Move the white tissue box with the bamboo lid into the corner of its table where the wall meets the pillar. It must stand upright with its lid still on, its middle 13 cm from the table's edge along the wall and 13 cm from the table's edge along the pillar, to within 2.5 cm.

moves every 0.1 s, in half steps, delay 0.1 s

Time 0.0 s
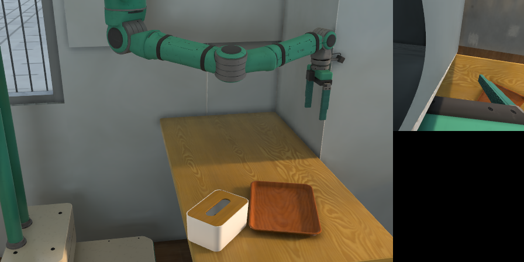C523 R613648650500600500517500401128e527588606

hold
R497500495
R490500488
R477502472
R464504455500498500500
R451506434500494500500
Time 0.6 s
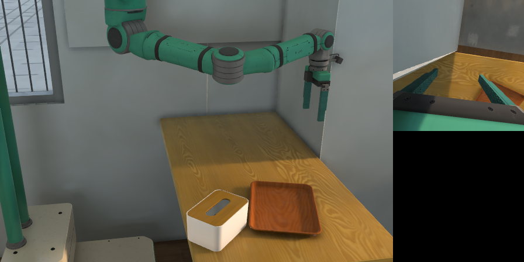C523 R609648646500600500517500401128e525589603

R441506424500488500500e441510426
R435506418501486502500e434508424
R431508416501484502500e430510428
R433508415501482502500e426512433
R433506415500480500500e427510438
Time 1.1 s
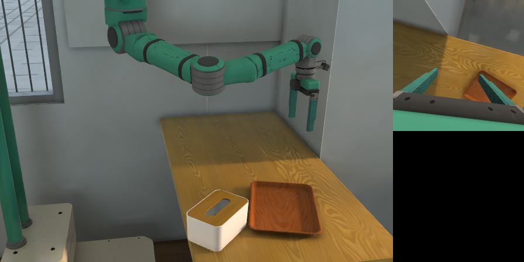C523 R592650626500600500529500404128e508593585

R434506416498480501500e425508443
R434508416498482501500e423506447
R434508416501482502500e421506451
R433506415501482502500e420506457
R433508415498482501500e420504461
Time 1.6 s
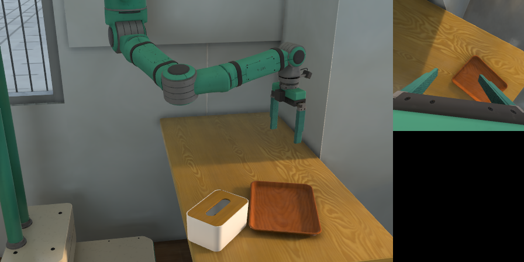C523 R574652603501600500545500411128e487595569

R434508416498482501500e420502464
R434508416501482502500e420502468
R434506416501482502500e421502473
R433506415498480501500e420500475
R433506415498480501500e420500480
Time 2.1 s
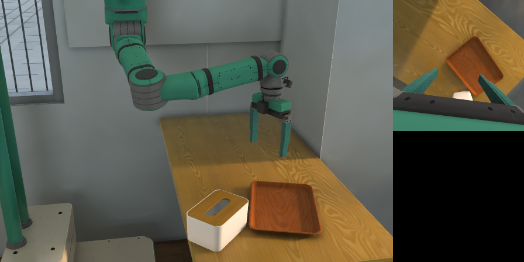C523 R556654581500600500560500420128e464596560

R433508415500482500500e423498483
R434508416500482500500
R433506415498482501500
R434506416498482501500
R434510416500482500500
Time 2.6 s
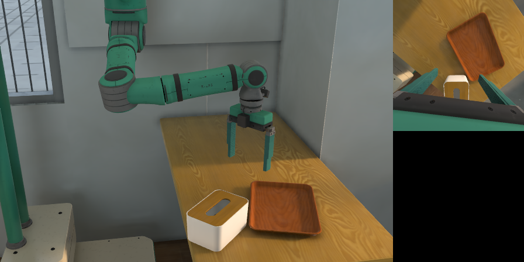C523 R538656558500600500573500432128e443596557

R434512416500482500500e437494498
R436514415498486501500e442492499
R437518417498490501500e446498501
R446530430500492500500
R459536448
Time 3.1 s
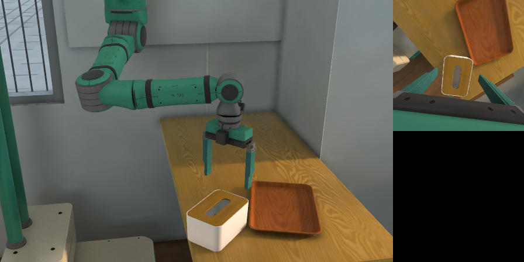C523 R522659538500600500581500442128e427596556

R476534470
R490526488498500501500
R499516498
hold
hold
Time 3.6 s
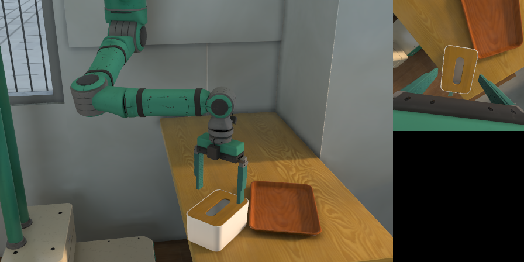C523 R516667531500600500582500443128e423600558

hold
hold
R499508498
R499516498
R499532498
R499542498
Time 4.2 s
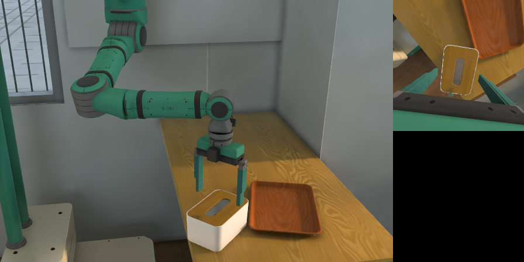C523 R516670531500600500582500443128e423601558

R499546498e499518506
R499546498
R499546498
R500542500
R501534502
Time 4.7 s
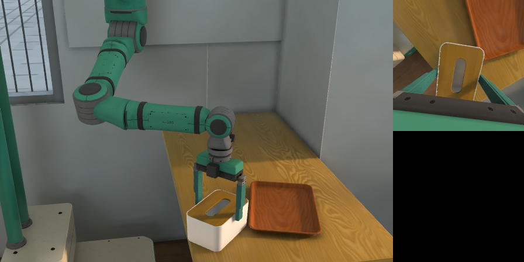C523 R515682530500600500582500443128e423607559

R501522502
R500510500
hold
hold
R500500500500502500496
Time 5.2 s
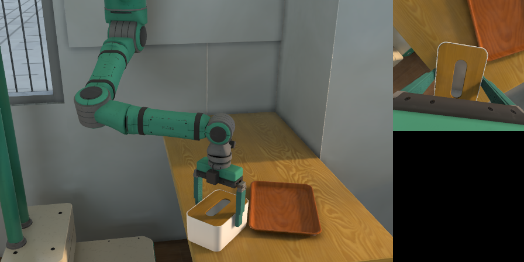C523 R515686531500600500582500443128e423610560

hold
R500500500500500500496
hold
R500498500500500500496
hold
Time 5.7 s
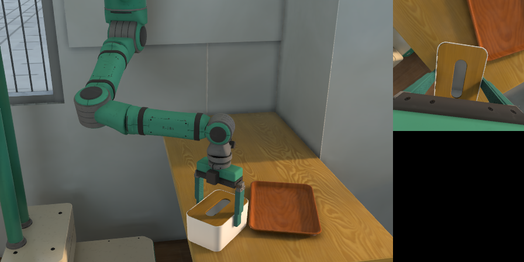C523 R515686531500600500582500443121e423610560

hold
R500488500
R500474500
R502456499
R500444500e496466491
R501450502
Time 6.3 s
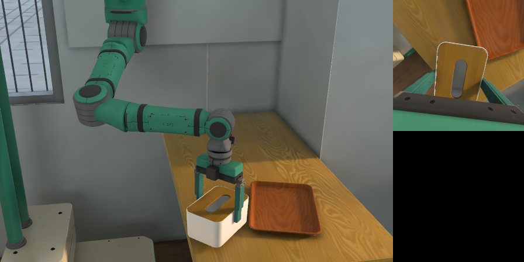C523 R515681530500600500582500443121e423607559

R500466500
R501484502
hold
R500498500
hold
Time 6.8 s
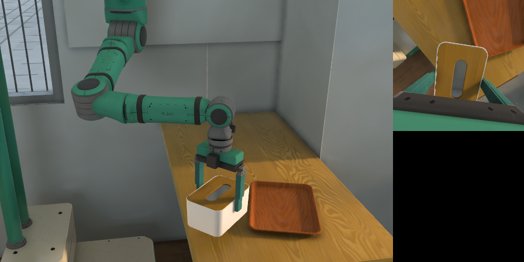C523 R515674531500600500582500443121e423603558

R501498502
R502500511
R506500525
R511498547500498500500
R517498567
R521500589500496500500e506508501
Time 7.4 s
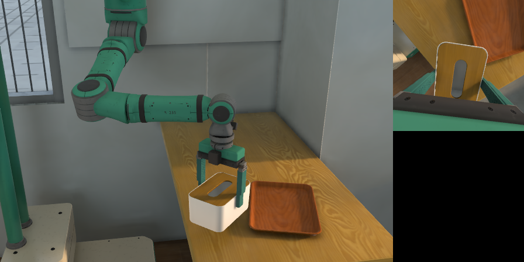C523 R517673538500600500582500443121e423604559

R525500601500492500500e513508501
R525498605500490500500e520510501
R526498607503488501500e527512502
R527498609503486501500e534510502
R527500609503486501500e539512501
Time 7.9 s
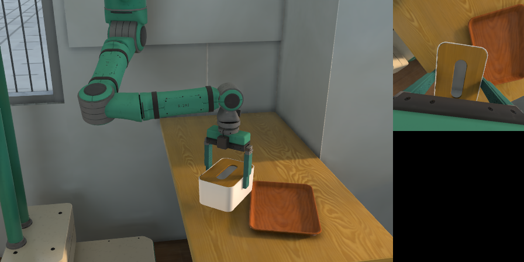C523 R524674565500600500587500451121e427607559

R526500607500486500500e544512502
R526498607500486500500e550512504
R526498607503486501500e556512506
R526500607503486501500e562512508
R526500607500484500500e567510512
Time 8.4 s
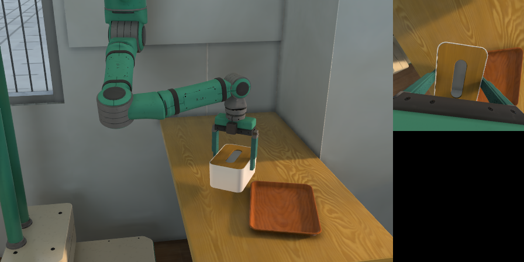C523 R532674593500600500593500462121e439610560

R524498608500484500500e572510513
R526498607502486499500e576512518
R527500609502486499500e581512522
R527500609500486500500
R526498607501486502500
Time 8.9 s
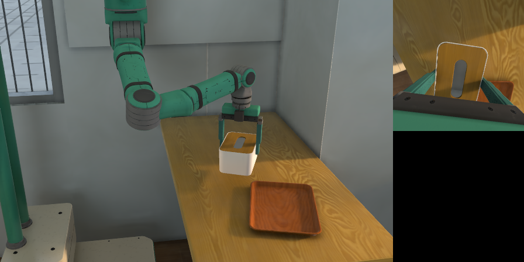C523 R539674622500600500597500475121e459613564

R526498607503486501500
R526498607502486499500
R526500607500486500500
R526500607500486500500e591500553
R526500607502486499500e587498558
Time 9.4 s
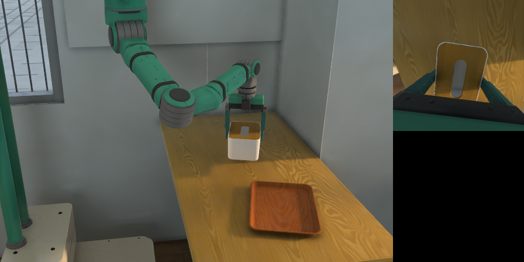C523 R546674650499600500599501488121e484615574

R526498607502486499500
R526498607502486499500
R526498607502486499500
R526498607502486499500
R526500607500486500500e572492582
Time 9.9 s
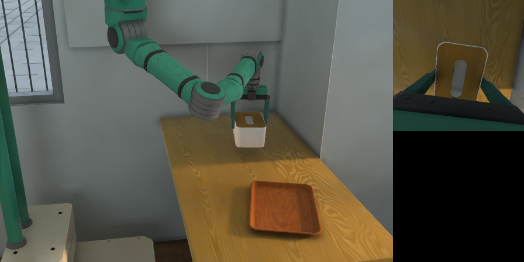C523 R554674679500600500600500501121e507615592

R526500607500486500500e569488584
R526498607502486499500e562490589
R526498607502486499500e556492590
R526500607501488497500e551492593
R526500607501492497500e545490595
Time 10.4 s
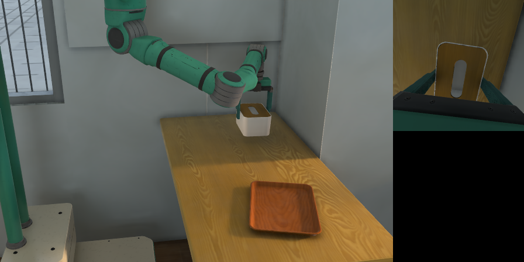C523 R561674707499600500599501514121e526613615

R526498607502496499500e540490598
R526498607e533490600
R526500607502498499500e529488600
R526502607e523486602
R526506602
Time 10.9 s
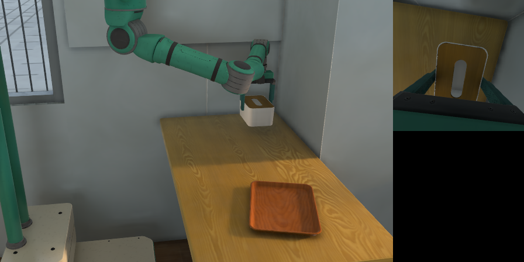C523 R568674736499600500599501517121e536610642

R524524592
R520540575
R512546545
R507542519
R504532502
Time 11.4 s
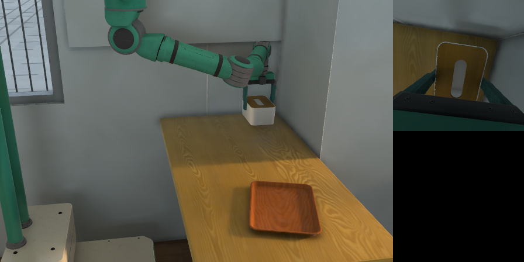C523 R573682755500600500599500517121e538611665

R500522500
R501510497
hold
hold
hold
R500502500500500500510
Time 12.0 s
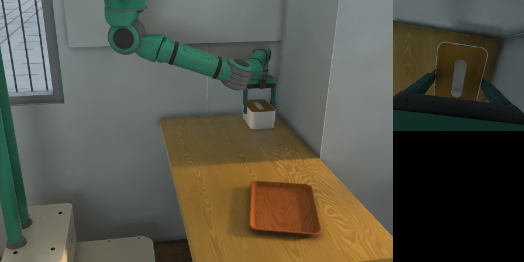C523 R573686755500600500599500517121e537614665

hold
hold
hold
R500498500
R500492500
R500482500e504484500
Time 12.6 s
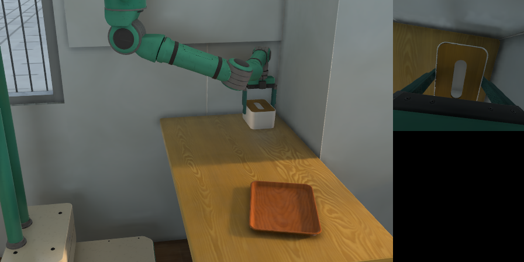C523 R573686755500600500599500517128e537614665

R500466500
R500450500
R500434500
R500424500
R500428500e511460502
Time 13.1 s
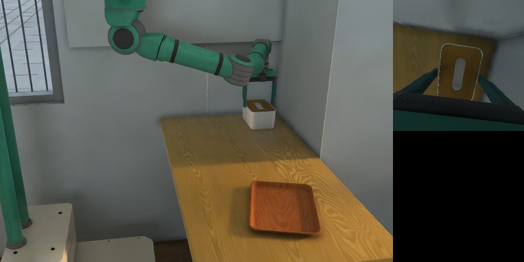C523 R573676755500600501599500517128e539608664

R500440500e509462503
R500460500
R500476500
R500490500
hold
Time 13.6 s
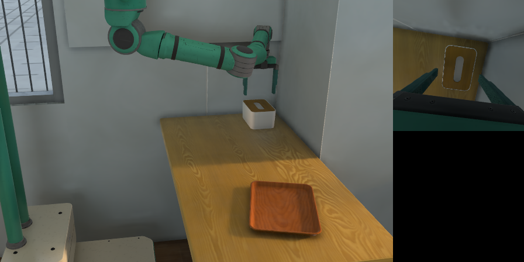C523 R573662755500600500599500517128e541601664

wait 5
R500498500
hold
hold
hold
hold
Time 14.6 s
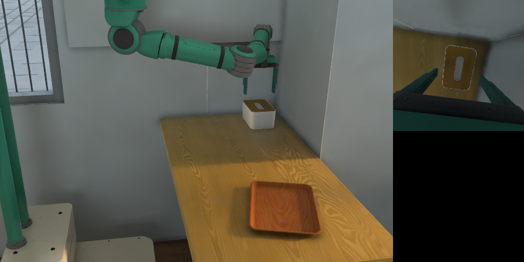C523 R573662755500600500599500517128e541601664

hold
hold
hold
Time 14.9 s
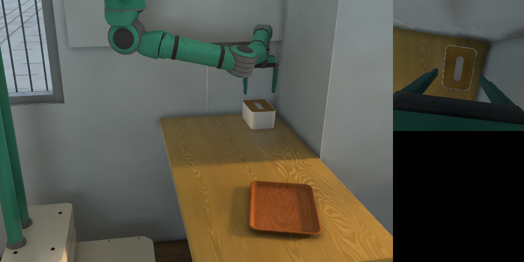C523 R573662755500600500599500517128e541601664

hold
hold
hold
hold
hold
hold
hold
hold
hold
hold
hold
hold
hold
R500500500
hold
hold
hold
hold
hold
hold
hold
R500500500
hold
hold
hold
R499498498
hold
hold
hold
R500500504
hold
hold
hold
hold
R501500497
hold
hold
hold
hold
hold
R500500500
R502500499
hold
hold
hold
R500500500
hold
R498500501
hold
hold
hold
hold
hold
hold
R499500503
hold
hold
hold
hold
R501500497
R499498498
R499498498
hold
R502500499
R502500499
hold
hold
hold
hold
hold
hold
hold
hold
hold
hold
hold
R498500501
R498500504
hold
hold
hold
hold
hold
R501500497
hold
hold
R498498501
hold
R502500499
hold
R502500499
hold
hold
hold
hold
hold
hold
hold
hold
R498500501
R498500504
hold
hold
hold
R500500500
hold
hold
hold
R501500497
hold
R503500498
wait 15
R498500504
hold
hold
hold
hold
R501498497
hold
hold
hold
R500500500
R502500499
done
